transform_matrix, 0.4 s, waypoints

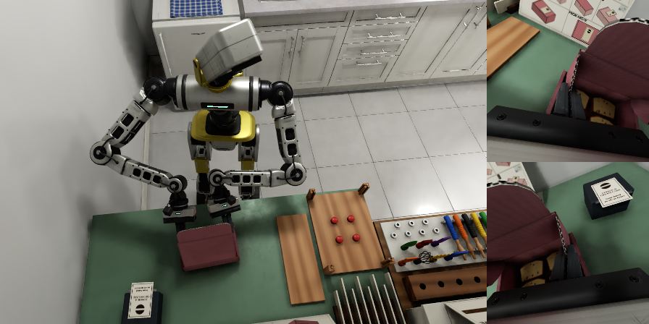R 527 -117 125, 82 9 -57, 6 -100 -7, 2. L 489 56 125, 78 26 -57, 36 -93 7, 2. Base. Camera 833 101 1266, -49 0 -87, -3 100 1
right matrix: 0.575 0.064 0.815 0.527 -0.021 -0.995 0.093 -0.117 0.818 -0.071 -0.571 0.125; gripper: 0.002
left matrix: 0.515 0.359 0.779 0.489 0.262 -0.931 0.255 0.056 0.816 0.073 -0.573 0.125; gripper: 0.002
base: 0.000 0.000 0.000

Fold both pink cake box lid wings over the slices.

right matrix: 0.326 0.129 0.936 0.540 -0.023 -0.989 0.145 -0.118 0.945 -0.069 -0.320 0.098; gripper: 0.000
left matrix: 0.287 0.293 0.912 0.501 0.162 -0.953 0.255 0.060 0.944 0.074 -0.321 0.098; gripper: 0.000
